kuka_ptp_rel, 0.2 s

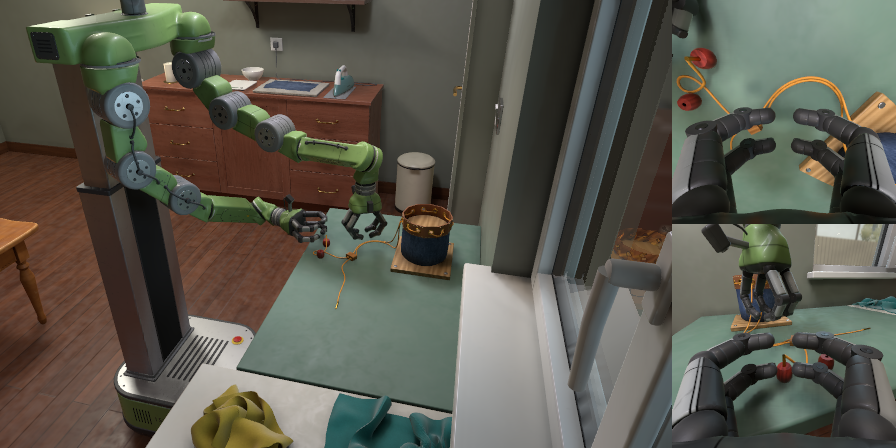R joints -58 -2 34 36 -70 -91 -130, 525 53 853, 96 -29 1, -29 -96 1, 17, tips 19 -16 130, 18 16 130, -18 16 130, -18 -16 129. L joints -15 45 17 31 37 -113 -96, 656 47 855, 1 -1 -100, 84 54 0, 17, tips 19 16 131, 18 -17 131, -18 -16 130, -18 16 130. Torso joints 708. Base. Camera 902 -1251 1638, -22 84 -49, 97 25 0

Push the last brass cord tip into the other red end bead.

R: PTP_REL {A1 -2.08, A2 -2.55, A3 2.30, A4 2.23, A5 2.17, A6 -2.25, A7 -1.28}
R: GRIP(3.8)
R: SET_thumb({thumb_x 0.0, thumb_y 3.1, thumb_z -2.2})
R: SET_index({index_x 0.0, index_y -6.4, index_z -2.5})
R: SET_middle({middle_x 0.0, middle_y -6.5, middle_z -2.5})
R: SET_ring({ring_x 0.0, ring_y 5.5, ring_z -1.7})
L: GRIP(16.5)
